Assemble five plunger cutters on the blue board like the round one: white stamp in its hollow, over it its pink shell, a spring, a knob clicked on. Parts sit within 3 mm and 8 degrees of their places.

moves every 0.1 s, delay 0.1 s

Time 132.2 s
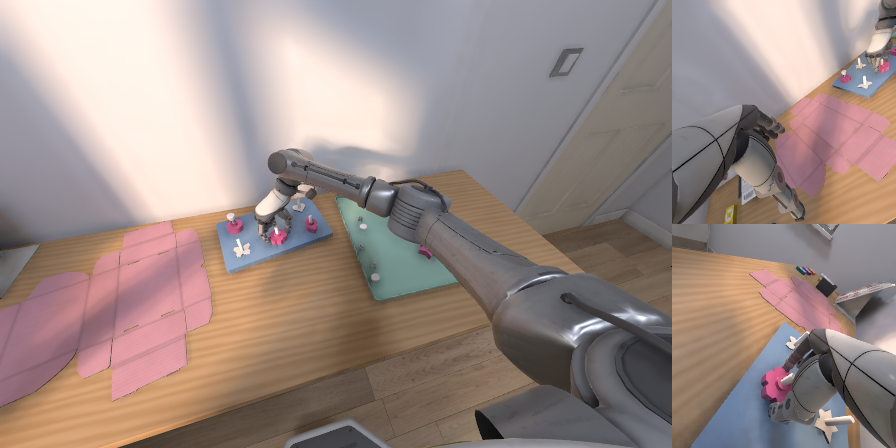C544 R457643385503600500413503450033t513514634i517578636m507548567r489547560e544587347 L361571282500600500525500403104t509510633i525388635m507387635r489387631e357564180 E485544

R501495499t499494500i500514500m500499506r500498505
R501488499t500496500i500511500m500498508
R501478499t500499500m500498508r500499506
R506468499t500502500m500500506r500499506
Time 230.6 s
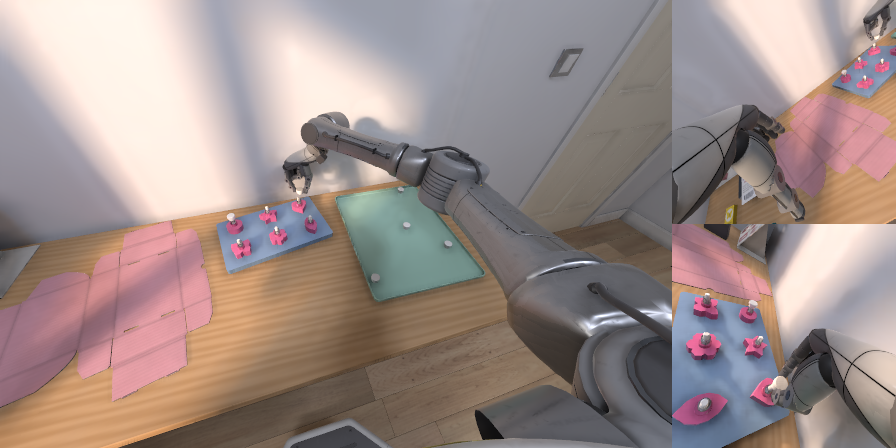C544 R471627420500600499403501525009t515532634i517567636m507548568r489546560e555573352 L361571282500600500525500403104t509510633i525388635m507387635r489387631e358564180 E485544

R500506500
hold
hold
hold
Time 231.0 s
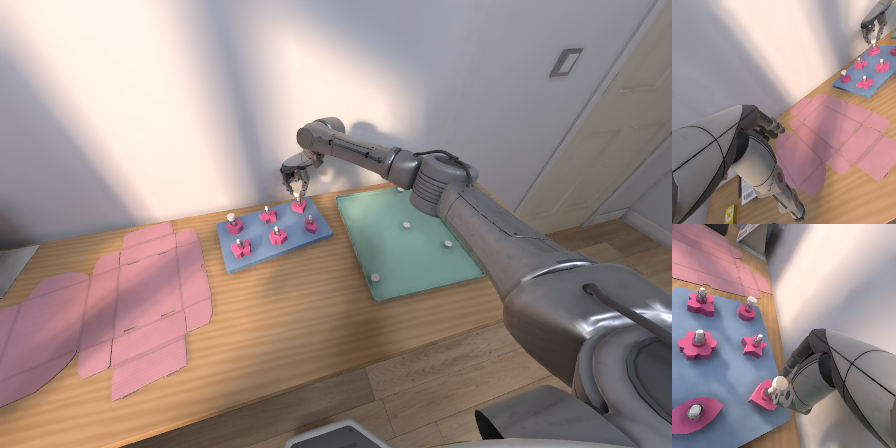C544 R470629421500600500403500525009t515532634i517567636m507548568r489546560e554574352 L361571282500600500525500403104t509510633i525388635m507387635r489387631e357564180 E485544

hold
hold
R503499499
hold
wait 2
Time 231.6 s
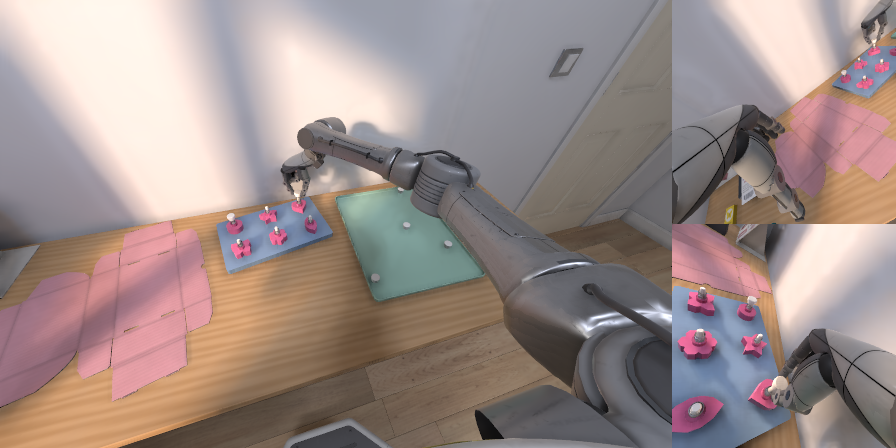C544 R471629421500600500403500525009t515532634i517567636m507548568r489546560e554574352 L361571282500600500525500403104t509510633i525388635m507387635r489387631e357564180 E485544

R502502499
R503504500
R503506500
R502505499
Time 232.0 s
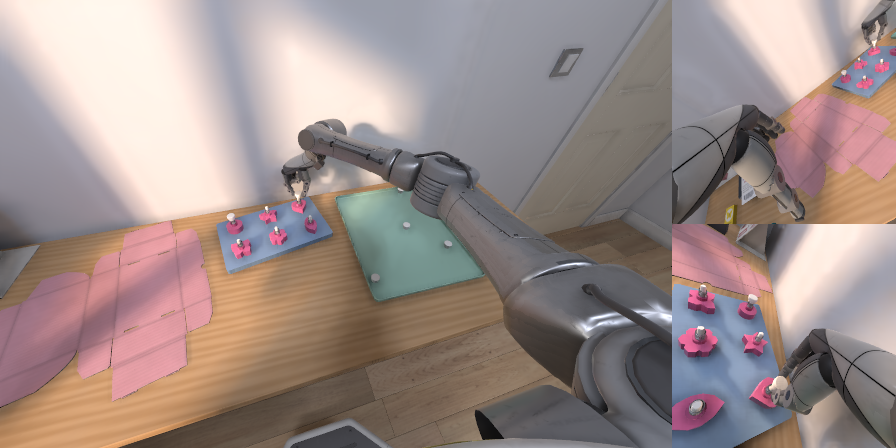C544 R471631421500600500403500525009t515532634i517567636m507548568r489546560e554575352 L361571282500600500525500403104t509510633i525388635m507387635r489387631e357564180 E485544

R502505499
R502503499
R501501499
hold
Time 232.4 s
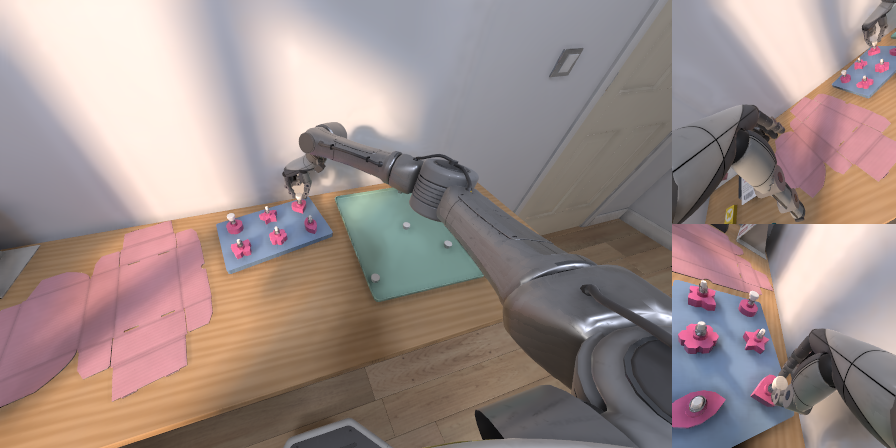C544 R471632421500600500403500525009t515532634i517567636m507548568r489546560e554576351 L361571282500600500525500403104t509510633i525388635m507387635r489387631e357564180 E485544

hold
hold
R501500499t501505499i501495499
Rt500501500i500499500
R501501499t500499500i500501500
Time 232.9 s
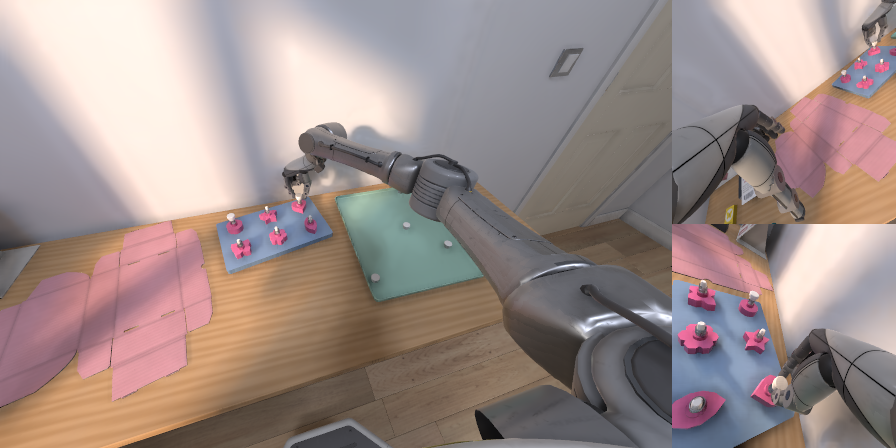C544 R471632421500600500403500525009t515532634i517567636m507548568r489546560e554576351 L361571282500600500525500403104t509510633i525388635m507387635r489387631e357564180 E485544

R502501499
Rt500499500i500501500
R501499499t500499500
R501497499t499495500i499505500m500500501r500500501
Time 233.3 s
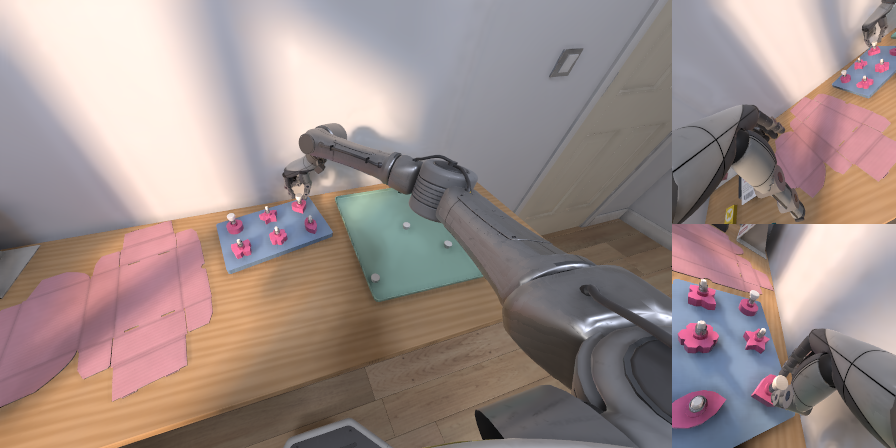C544 R471633421500600500403500525012t515530635i517569636m507548568r489546560e554576351 L361571282500600500525500403104t509510633i525388635m507387635r489387631e357564180 E485544

R501494499i499505499m500499505r500498505e498494502
R501489499t500498499r501497507
R502486500t500501500i500501500m500497505r501498507
R502490500m500498505r500500505
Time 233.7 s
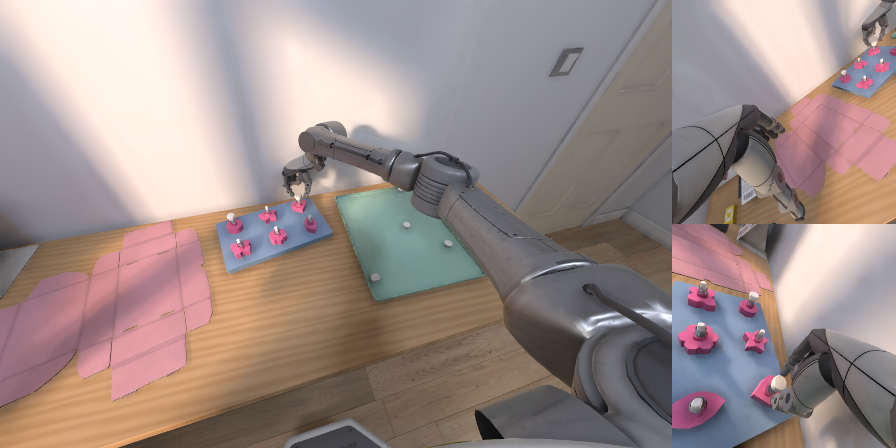C544 R471629421500600500403500525017t515527634i516574635m507546574r489543567e555573352 L361571282500600500525500403104t509510633i525388635m507387635r489387631e357564180 E485544

Rt500501500i500499500r500501504
R501499499
Rm500501502
Rt500502500i499498500m500502503
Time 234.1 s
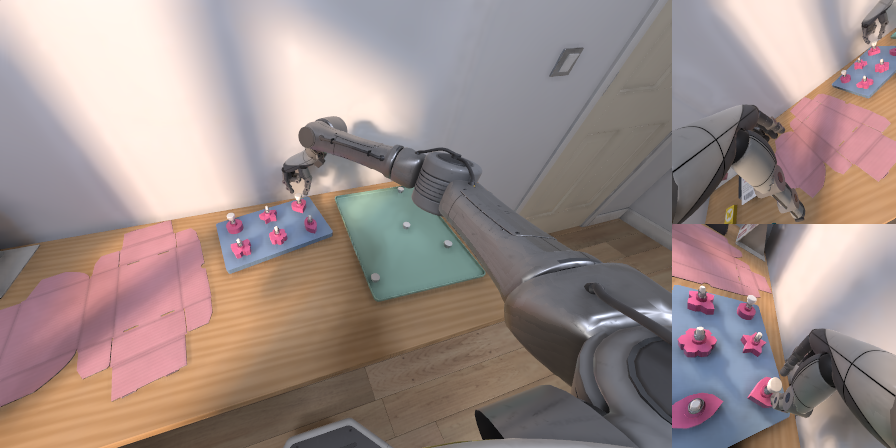C544 R472628421500600500403500525015t515528634i517574636m507545578r489544571e555573352 L361571282500600500525500403104t509510633i525388635m507387635r489387631e357564180 E485544

Rt501505500i500495500
Ri500494500
Rt501504500i501494500
Rt501504500i501494500
